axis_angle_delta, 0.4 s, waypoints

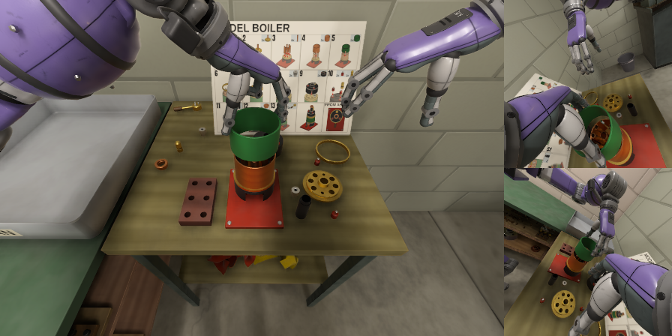R 472 -216 223, 0 0 -100, 26 96 0, 96, tips 15 -12 123, 21 106 124, 4 106 125, -13 107 122. L 490 -5 199, 0 0 -100, -42 91 0, 88, tips 15 6 125, 24 -97 126, 6 -97 126, -10 -43 56. Base. Head 0 48. Camera 186 0 412, 67 0 -74, 0 -100 0

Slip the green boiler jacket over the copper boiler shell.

right position: 0.0 0.0 0.0
left position: -0.2 -0.2 -1.3; rotation: -0.77 -0.06 -0.63 0.3; gripper: 7.3; thumb: 0.1 -2.1 0.3; index: -0.1 1.1 0.1; middle: 0.0 1.1 0.0; ring: 0.0 0.0 0.0
base: 0.0 0.0 0.0
